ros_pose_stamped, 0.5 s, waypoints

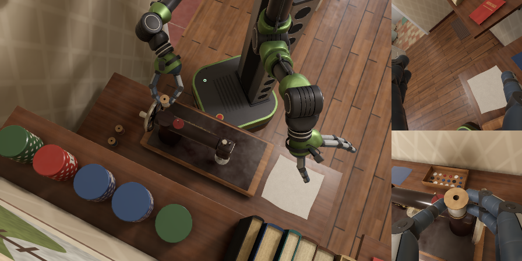R 463 283 320, 37 75 -55, 89 -45 0, 23, tips 0 -20 145, 12 20 147, -12 20 147. L 97 666 419, -56 56 -61, 81 25 -52, 126, tips 0 75 145, 12 -74 147, -12 -74 147. Camera 500 719 1271, -10 -30 -95, -94 33 -1
right_pose: {position: {x: 0.4627, y: 0.2827, z: 0.3197}, orientation: {x: -0.748, y: -0.463, z: -0.404, w: 0.250}}
right_gripper: {position: 0.0234}
right_thumb: {thumb_x: 0.0000, thumb_y: -0.0204, thumb_z: 0.1454}
right_index: {index_x: 0.0115, index_y: 0.0196, index_z: 0.1467}
right_middle: {middle_x: -0.0115, middle_y: 0.0205, middle_z: 0.1469}
left_pose: {position: {x: 0.0967, y: 0.6659, z: 0.4187}, orientation: {x: -0.612, y: -0.655, z: -0.015, w: 0.443}}
left_gripper: {position: 0.1261}
left_thumb: {thumb_x: 0.0000, thumb_y: 0.0752, thumb_z: 0.1454}
left_index: {index_x: 0.0115, index_y: -0.0741, index_z: 0.1465}
left_middle: {middle_x: -0.0115, middle_y: -0.0741, middle_z: 0.1465}

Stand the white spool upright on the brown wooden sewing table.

right_pose: {position: {x: 0.5786, y: 0.1096, z: 0.2928}, orientation: {x: -0.797, y: -0.373, z: -0.432, w: 0.195}}
right_gripper: {position: 0.0088}
right_thumb: {thumb_x: 0.0000, thumb_y: -0.0126, thumb_z: 0.1430}
right_index: {index_x: 0.0115, index_y: 0.0128, index_z: 0.1448}
right_middle: {middle_x: -0.0115, middle_y: 0.0130, middle_z: 0.1450}
